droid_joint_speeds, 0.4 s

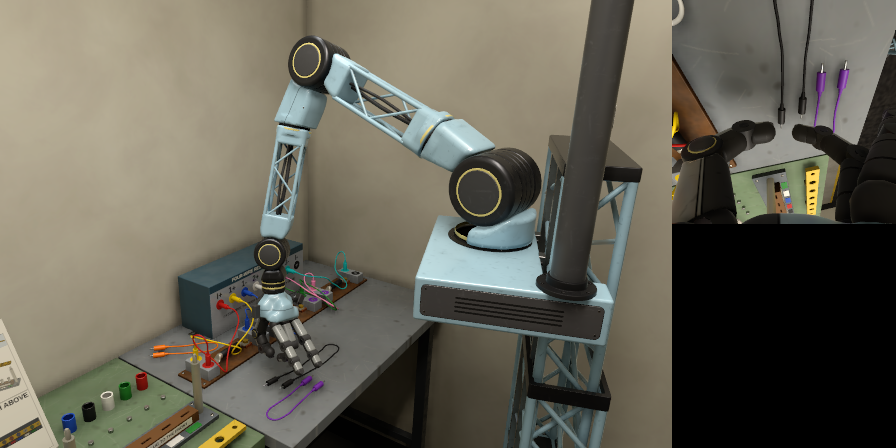R joints 26 61 16 117 -30 12 -139, 551 -57 66, -8 17 -98, -87 46 15, 19, tips 0 -23 158, 30 124 157, 0 20 160, -30 125 157. Torso joints 736. Base. Camera 78 1042 832, 26 -91 -32, -96 -28 1

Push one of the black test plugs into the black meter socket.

[0.01, 0.04, 0.00, -0.02, -0.03, -0.02, -0.02, 0.87, 0.000, 0.000, 0.000, 0.000, 0.000, 0.000, 0.000, 0.000, 0.000, 0.000, 0.000, 0.000, 0.000, 0.000, 0.000, 0.000]
